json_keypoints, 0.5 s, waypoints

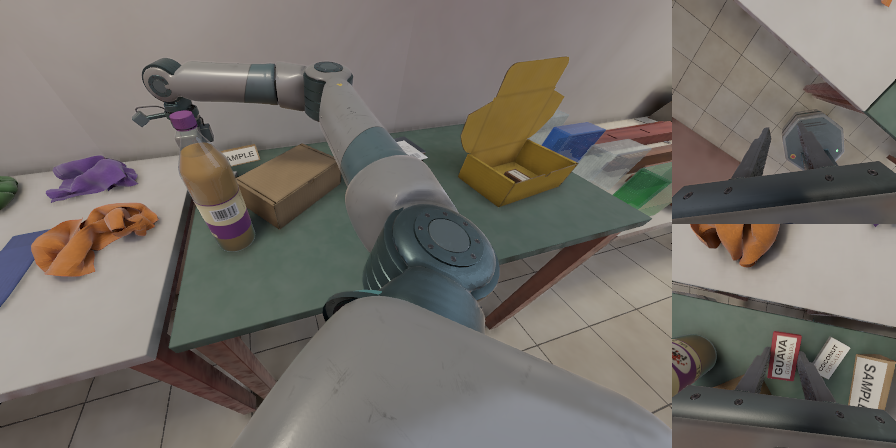R 664 -414 58, 0 0 -100, 72 -70 0, 48. L 458 199 158, 0 1 -100, 0 -100 -1, 49. Base. Head -63 46. Camera 92 -73 466, 31 -62 -72, -89 -45 0
{"right": {"points": [664.1, -414.2, 178.5, 639.5, -390.3, 58.5, 688.3, -437.9, 58.4]}, "left": {"points": [458.1, 198.5, 277.7, 457.8, 164.5, 157.5, 458.1, 233.7, 157.9]}, "base": [0.0, 0.0, 0.000], "head": [-1.099, 0.800]}

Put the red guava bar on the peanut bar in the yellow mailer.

{"right": {"points": [607.1, -471.2, 261.3, 585.6, -445.5, 141.4, 628.1, -496.6, 141.2]}, "left": {"points": [458.4, 198.7, 277.4, 457.8, 164.9, 157.2, 458.1, 234.1, 157.6]}, "head": [-1.090, 0.800]}
